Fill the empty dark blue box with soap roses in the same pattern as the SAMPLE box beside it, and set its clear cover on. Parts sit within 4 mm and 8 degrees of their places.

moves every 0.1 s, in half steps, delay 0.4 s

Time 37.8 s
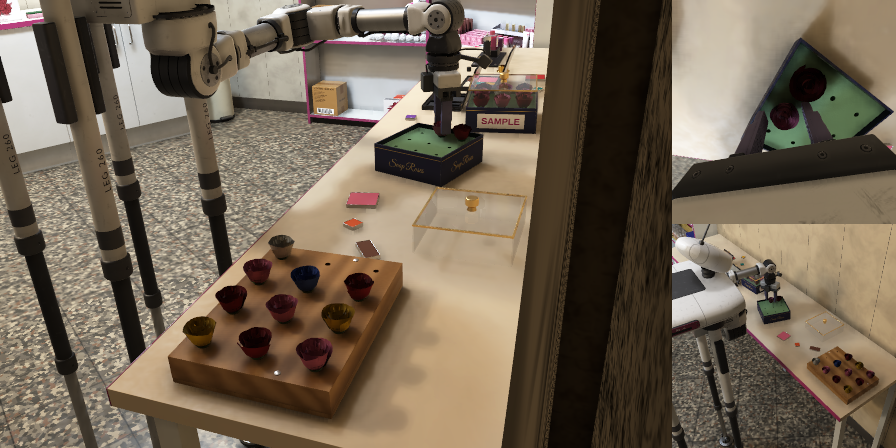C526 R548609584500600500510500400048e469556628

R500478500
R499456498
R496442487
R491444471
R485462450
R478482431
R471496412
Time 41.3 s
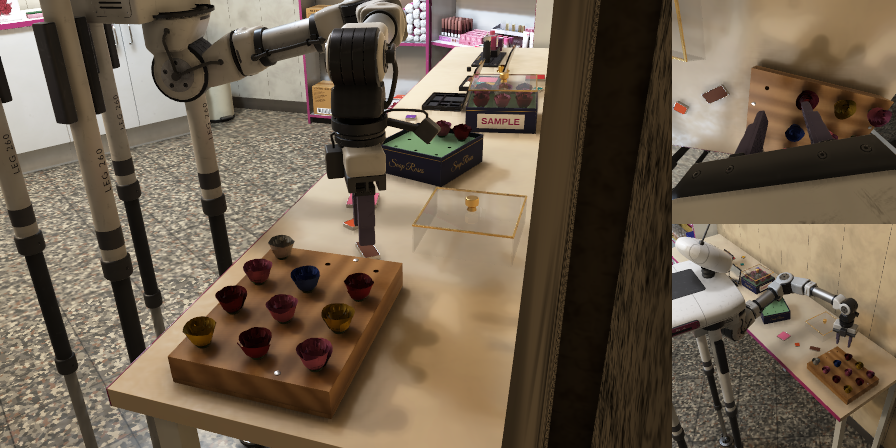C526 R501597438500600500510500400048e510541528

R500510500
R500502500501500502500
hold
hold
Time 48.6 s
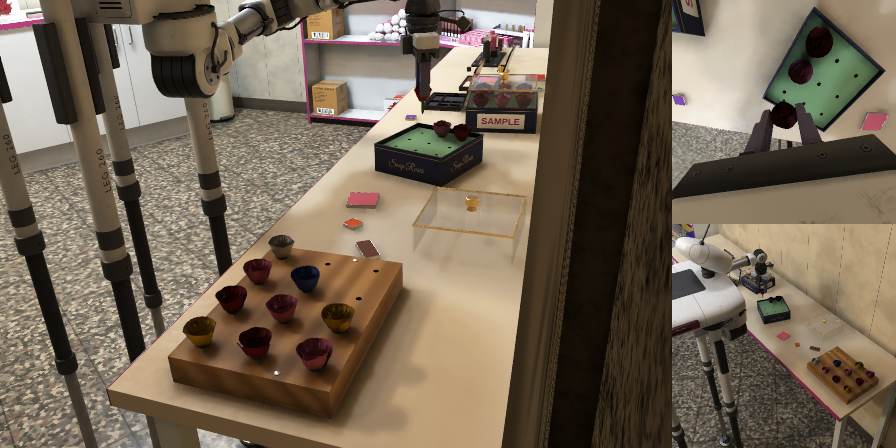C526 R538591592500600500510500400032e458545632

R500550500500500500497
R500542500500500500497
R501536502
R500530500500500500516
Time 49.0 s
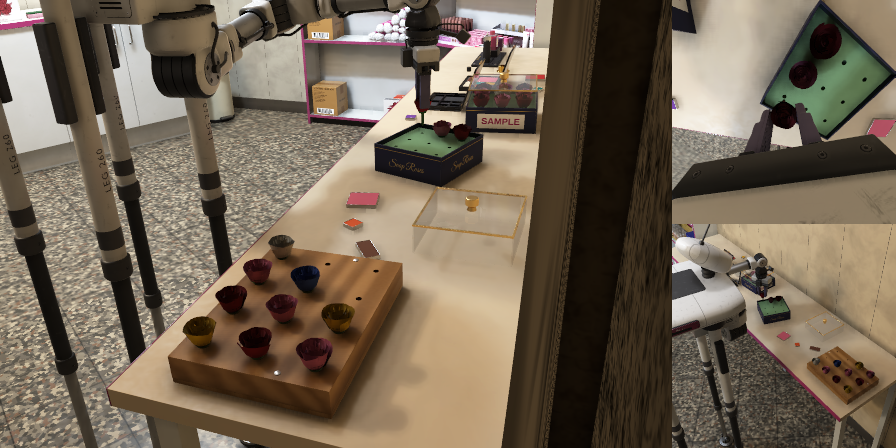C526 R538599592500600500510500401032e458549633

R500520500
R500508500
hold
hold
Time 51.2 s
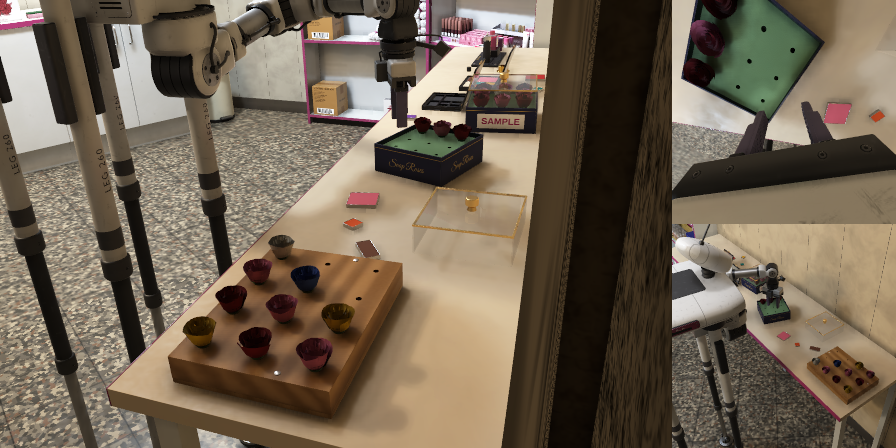C526 R522597560500600500510500401048e464545630

R449500394
R447500394
R447500394
R447500393
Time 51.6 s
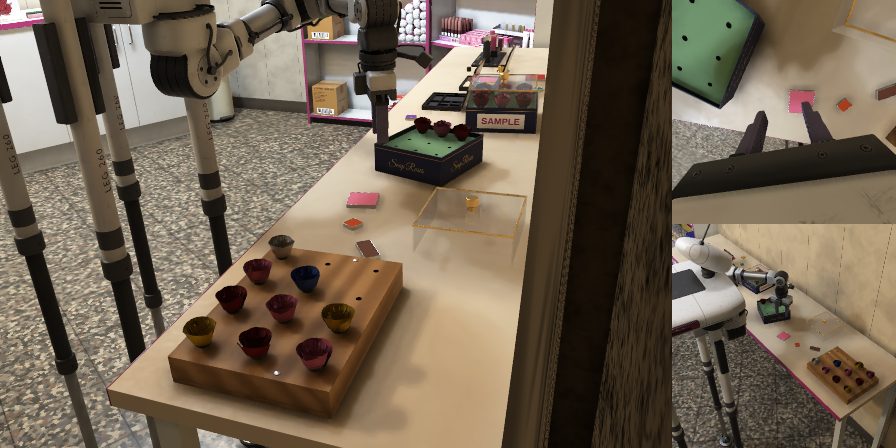C526 R509597535500600500510500401048e478541619

R447500393
R447500394
R447500394
R447500394
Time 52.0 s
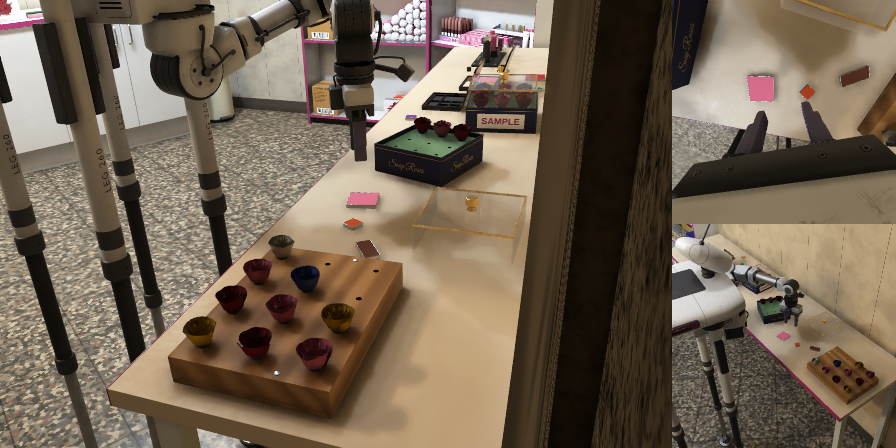C526 R500597517500600500510501401048e489537608

R447498393
R447498393
R447500394
R447500394e522520374
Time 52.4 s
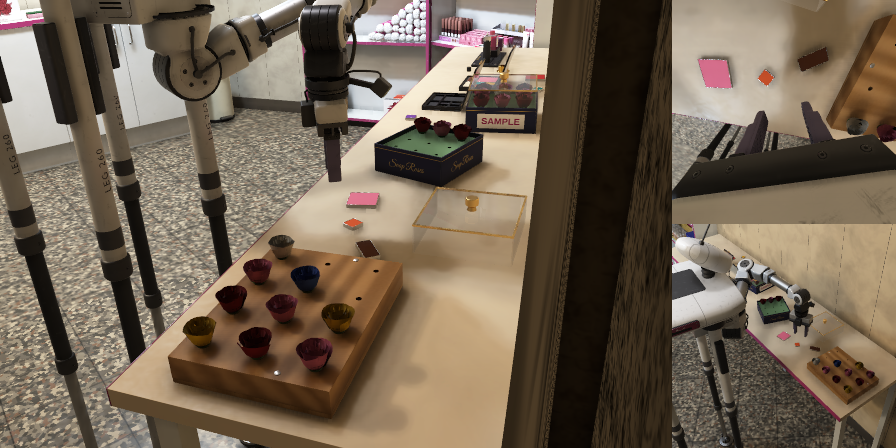C526 R488597492500600501510501401048e504532581

R448500396e516528375
R449500398e502518379
R452500403
R457508419
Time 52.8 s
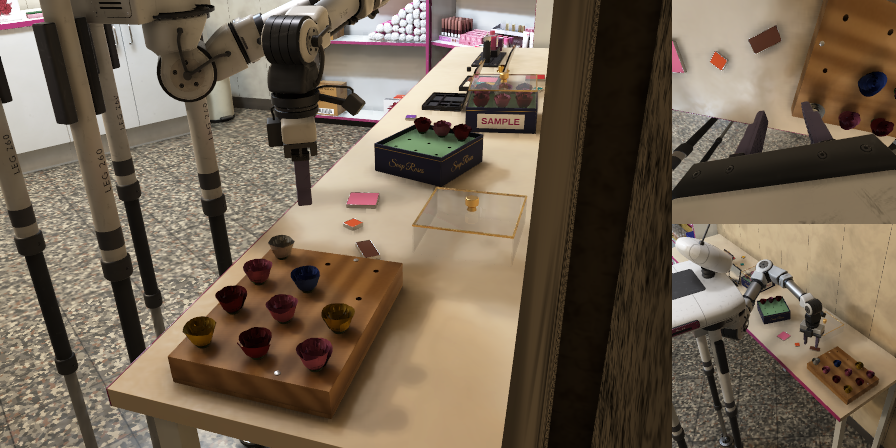C526 R479597474500600501510501401048e508530561

R466518434
R480528458
R491532480
R497524495
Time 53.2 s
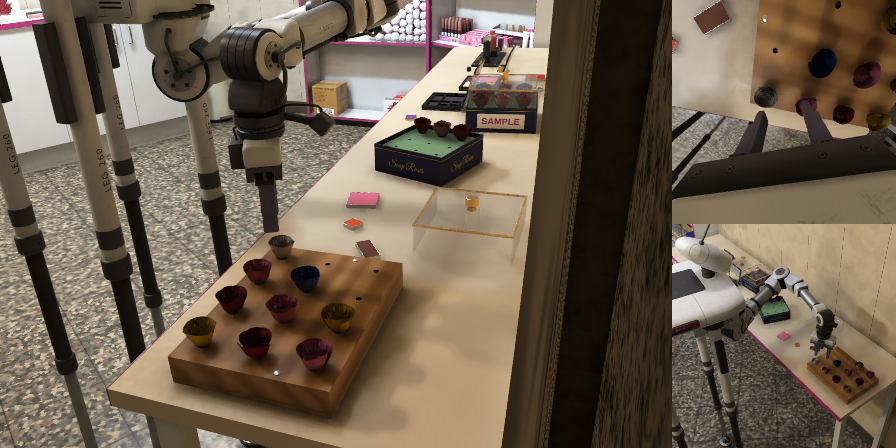C526 R469597453500600501510501401048e509533536

hold
hold
hold
R500520500
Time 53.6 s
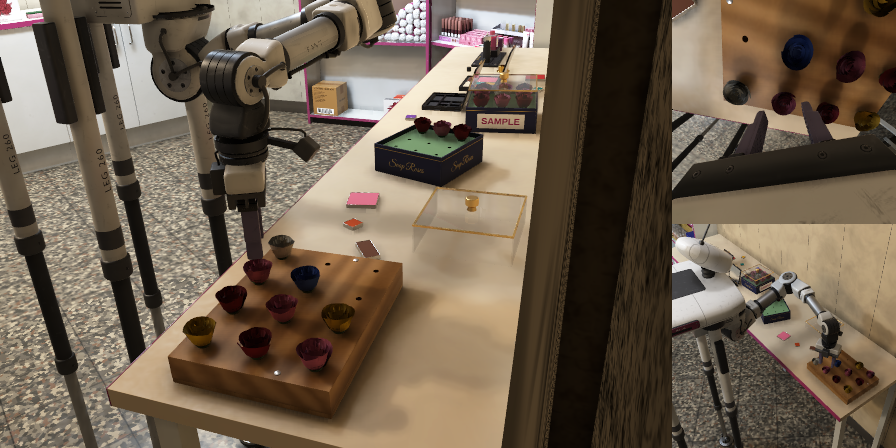C526 R465603446500600500510500401048e507536525

R500538500
R500546500
R501538502
R501522502
R500508500
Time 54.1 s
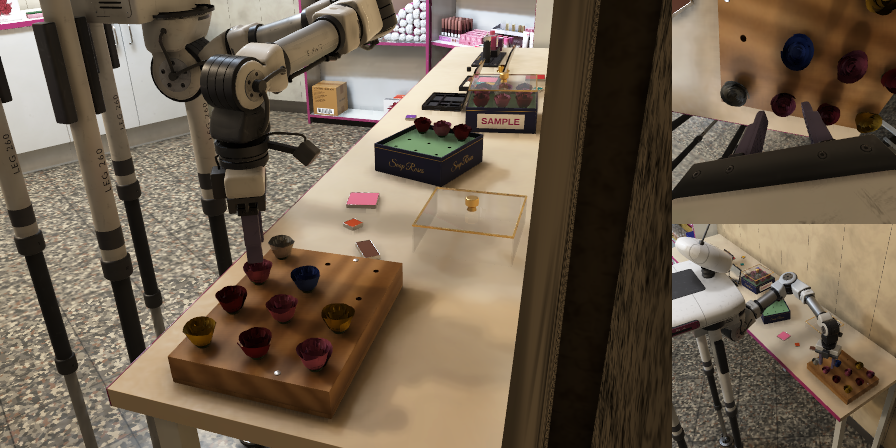C526 R465604446500600500510500401048e508536525

hold
R500500500500500500497
R500500500500500500497
hold
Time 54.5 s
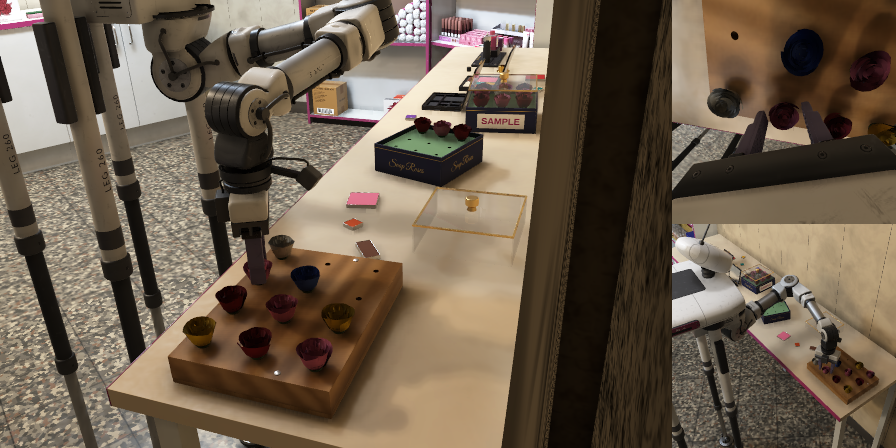C526 R465612446500600500510500401048e508540524

R500500500500500500497
R500500500500500500497
hold
R500500500500500500497
hold
R500500500500500500497
hold
R500500500500500500497
hold
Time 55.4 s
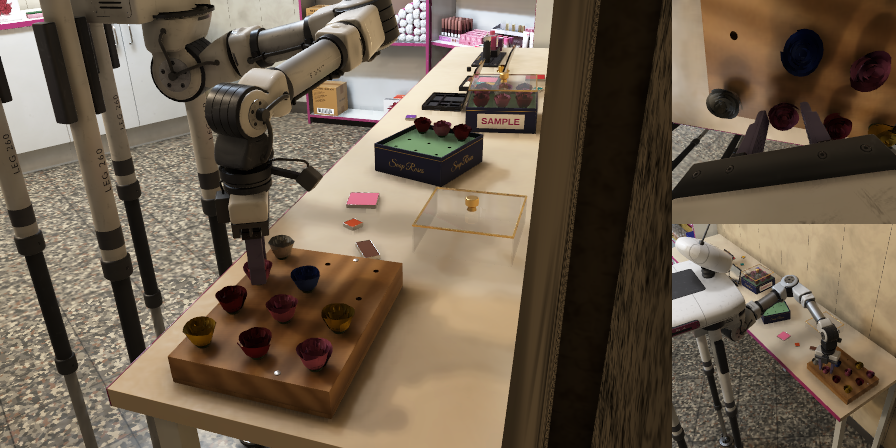C526 R465612446500600500510500401045e508540524

R500500500500500500497
hold
R500500500500500500497
R500500500500500500497
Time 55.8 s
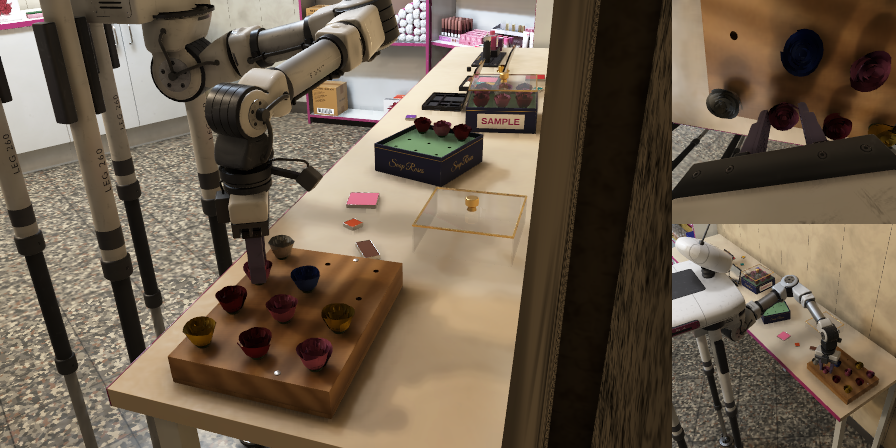C526 R465612446500600500510500401038e508540524

R500486500500500500497
R500464500500500500497
R500436500500500500497
R499414503500500500497
R509408514500500500497
R522414532500500500497
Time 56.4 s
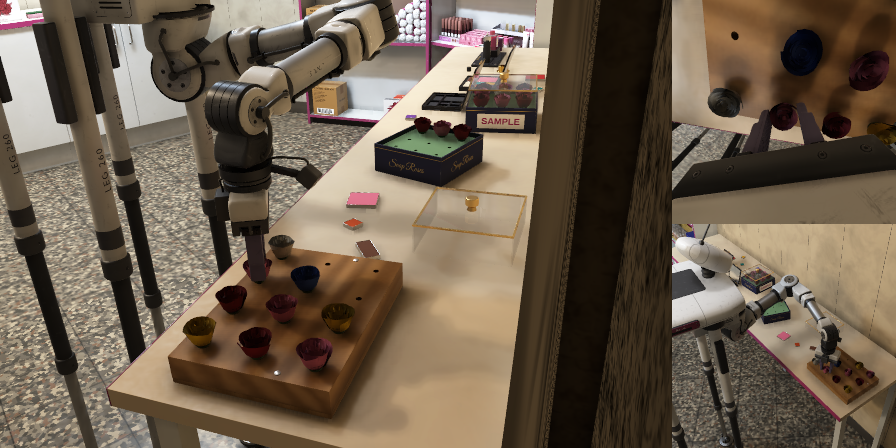C526 R465610446500600500510500401036e508540524

R539438554500500500497
R551466573500500500497
R561488586500502500497
R564498593501500502497
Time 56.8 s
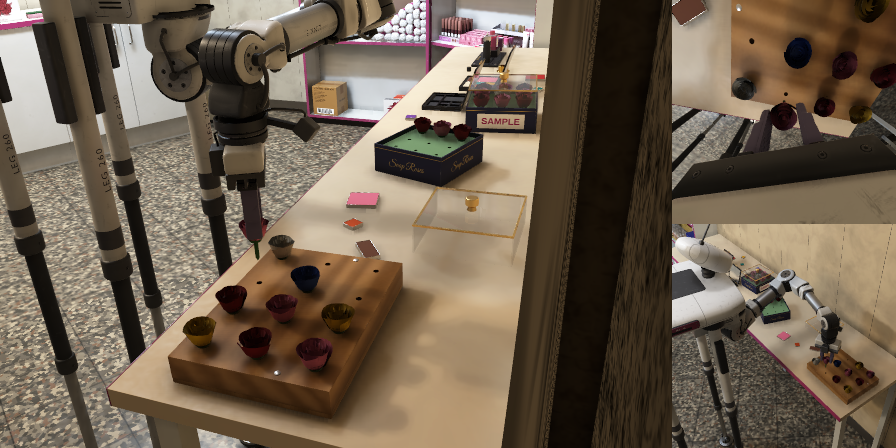C526 R466594448500600500510500401034e507533527

R569500598502500499497
R569502598502500499497
R569500598502500499497
R569500598500500500497
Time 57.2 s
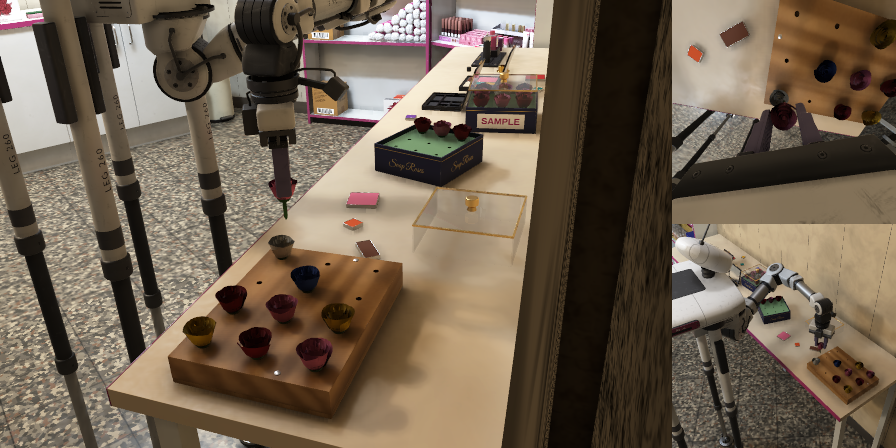C526 R477587463500600499509499400033e509530544

R569500598500500500497
R569502598502500499497
R569500598502500499497
R569500598502500499497
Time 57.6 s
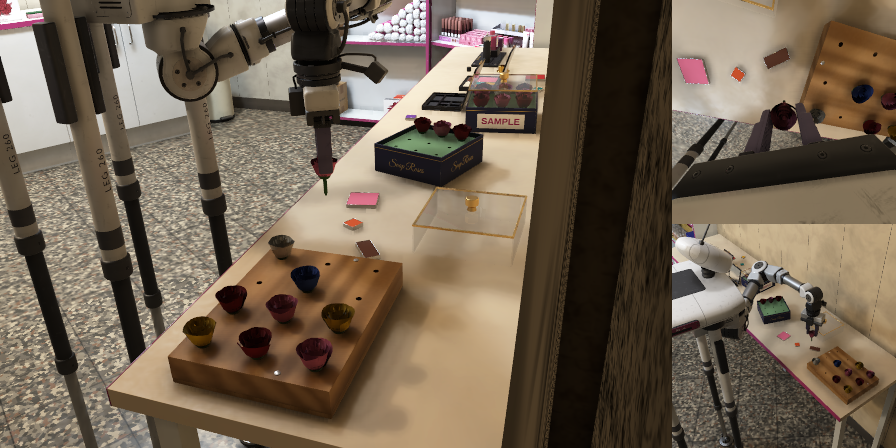C526 R490587482500600500510500400033e508533568

R569500598500500500497
R569502598500500500497
R569500598502500499497
R569500598503500501497e449490560
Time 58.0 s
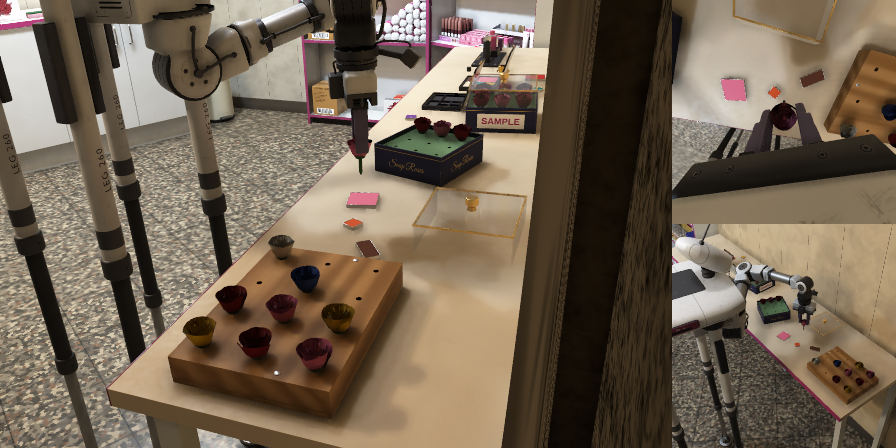C526 R504587502500600499509499400032e502538590

R569500598502500499497e445474553
R567500599500500500497e451484546
R567500599500500500497
R569500598500500500497
